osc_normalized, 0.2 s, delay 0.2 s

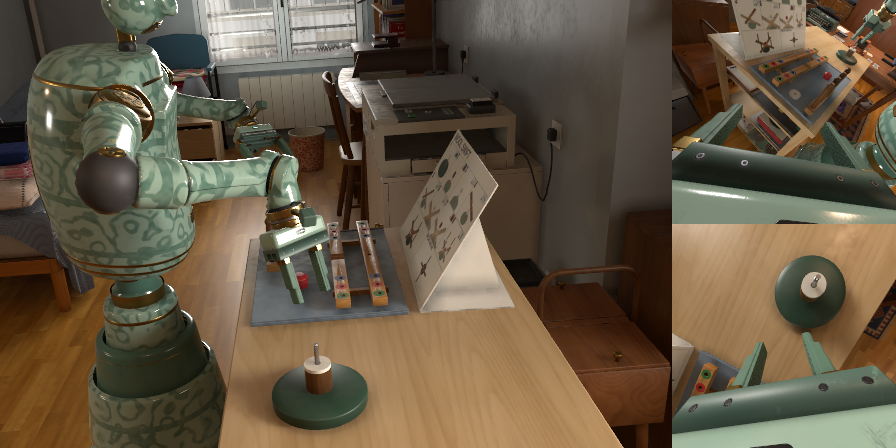R 384 -461 928, 19 -27 -94, -82 -58 0, 51. L 355 307 947, 41 -78 -47, -85 -51 11, 110. Base. Camera 320 -1533 1486, 10 92 -38, 99 -13 -6

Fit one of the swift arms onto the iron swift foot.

[0.032, 0.289, -0.011, 0.000, 0.000, -0.130, 0.13, 0.000, 0.000, 0.000, 0.000, 0.000, 0.000, -1.00, 0.000, 0.000, 0.000]
